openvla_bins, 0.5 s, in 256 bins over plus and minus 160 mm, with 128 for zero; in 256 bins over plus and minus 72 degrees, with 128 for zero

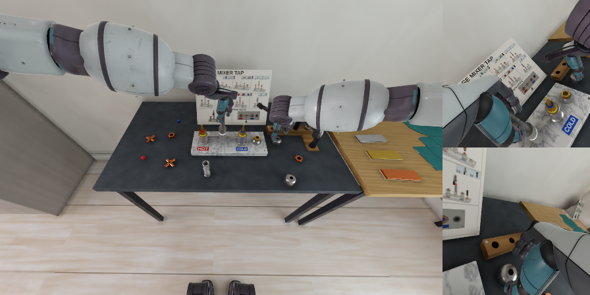R 302 -71 767, 1 61 79, 78 -50 37, 60, tips 21 18 153, 34 98 154, 9 99 155. L 11 -141 653, 0 63 78, -38 72 -58, 30, tips 21 -32 153, 33 -83 155, 9 -84 155. Base. Head 1 52. Camera 1408, 0 -62 -78

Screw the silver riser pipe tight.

128 128 128 128 128 128 128 128 128 128 128 128 128 128 128 128 128 129 128 128 68 52 54 128 125 127 128 130 127 128 130 127 128 128 128 128 128
